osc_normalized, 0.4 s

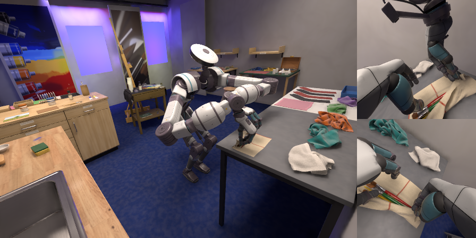R 678 -254 856, -32 1 -95, 94 14 -32, 0, tips 18 56 150, 30 63 154, 4 65 155. L 668 -126 885, 43 0 -90, -90 0 -43, 50, tips 21 -23 153, 30 -93 154, 6 -93 154. Base. Camera 1107 -1068 1407, -72 57 -41, 65 76 -8

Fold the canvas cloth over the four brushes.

[0.000, 0.000, 0.000, 0.000, 0.000, 0.000, 1.00, 0.000, 0.000, 0.000, 0.000, 0.000, 0.000, 0.000, 0.000, 0.000, -0.126, 0.135, -0.010, -0.011, 0.174, 0.028, 0.16, 0.000, 0.000, 0.000, 0.000, 0.000, 0.000, 0.000, 0.000, 0.000, 0.000, 0.000, 0.000]
